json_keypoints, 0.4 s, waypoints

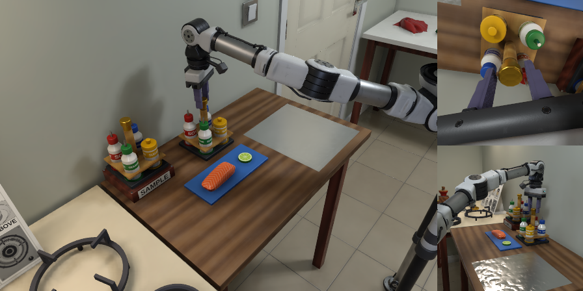R 849 283 178, 0 0 -100, -28 96 1, 41. Base. Camera 207 989 735, 50 -61 -62, -79 -61 -5
{"arm": {"points": [849.7, 282.7, 297.9, 857.7, 253.8, 177.7, 840.6, 312.8, 178.1]}, "base": [0.0, 0.0, 0.000]}

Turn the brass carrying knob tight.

{"arm": {"points": [849.1, 282.6, 297.9, 877.1, 270.8, 177.9, 821.0, 295.8, 178.0]}, "base": [0.0, -0.1, 0.000]}
